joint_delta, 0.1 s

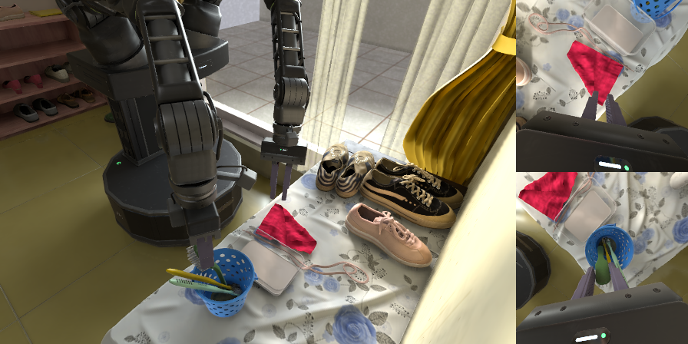R joints -3 76 -56 47 -142 -66 90, 655 -368 136, 0 0 -100, 87 -50 0, 31. L joints -8 77 12 67 -34 32 -24, 616 -83 61, 15 -27 -95, -87 -49 0, 19. Torso joints 364. Camera 938 -564 595, -50 60 -63, 76 65 2

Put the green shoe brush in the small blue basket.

R500500500500500500500515
